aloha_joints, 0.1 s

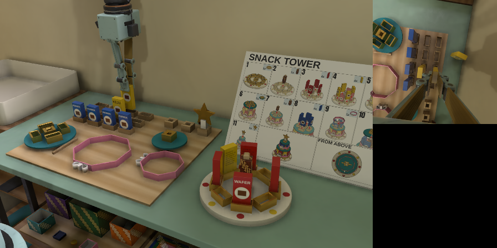R joints -14 32 103 0 44 103, 760 177 131, 1 1 -100, 100 1 1, 17. Torso joints 19. Camera -140 -580 551, 77 45 -45, 49 -87 -4
[-0.237, 0.563, 1.798, 0.005, 0.772, 1.797, 0.10, 0.019]

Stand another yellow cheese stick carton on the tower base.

[-0.234, 0.514, 1.755, 0.005, 0.870, 1.795, 0.07, 0.019]
